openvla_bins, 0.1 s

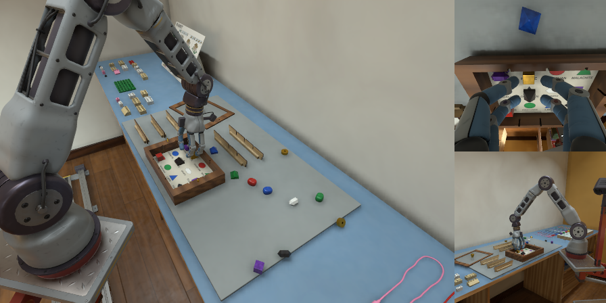R -138 -8 919, -17 83 53, 55 53 -65, 35, tips 18 -26 147, 18 25 147, -18 25 146, -18 -25 147. Base. Camera 1402, 0 -77 -63

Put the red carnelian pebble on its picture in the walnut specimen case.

139 129 120 130 125 124 108 128 126 128 128 130 128 128 130 128 128 126 128 128 128 128
